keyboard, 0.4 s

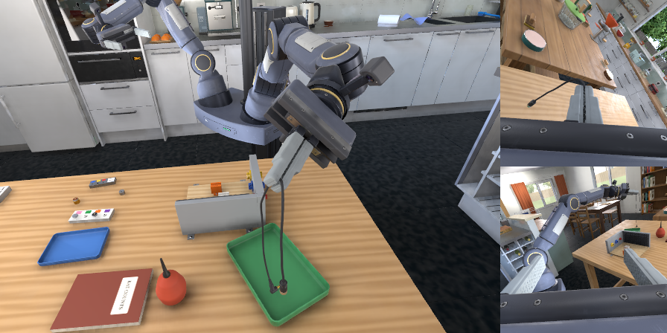R -399 154 994, 83 7 -56, -56 16 -81, 110. L 25 189 247, -51 27 -82, -73 -64 24, 1. Camera 1343, -2 57 82, 100 4 0

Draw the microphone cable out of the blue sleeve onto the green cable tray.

L> x1
